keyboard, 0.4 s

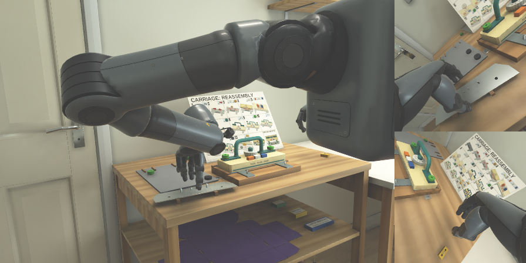R 452 233 1229, 0 100 0, -87 0 50, 31, tips 17 23 124, 26 70 125, 6 71 125, -13 40 66. L -25 306 870, -1 100 1, 38 1 -92, 66, tips 17 -5 124, 27 -88 125, 6 -88 125, -13 -40 66. Base. Camera 356, -1 18 98, 100 4 0

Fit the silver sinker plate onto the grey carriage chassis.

R> x1 L> d1 f11 w2 x1
